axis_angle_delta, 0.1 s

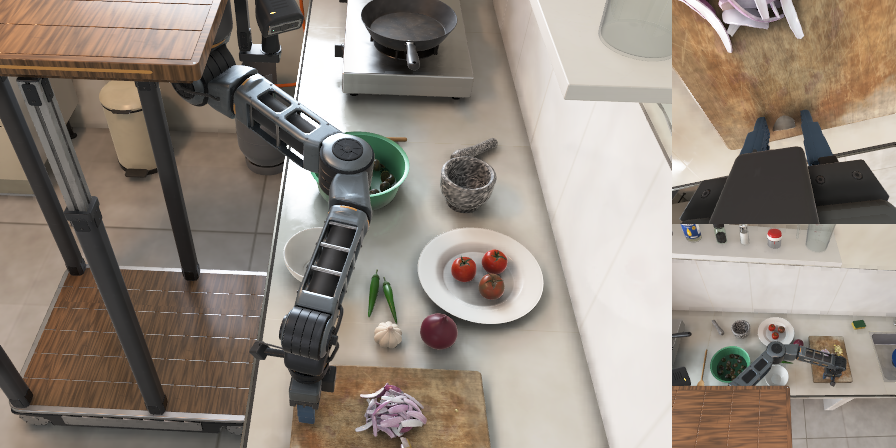R 575 -606 38, 0 0 -100, -9 -100 0, 43. Camera 635 -1169 1091, -2 69 -72, 100 5 1

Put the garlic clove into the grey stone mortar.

position: 0.1 0.0 0.0; rotation: -1.00 0.07 0.03 0.4; gripper: 4.0
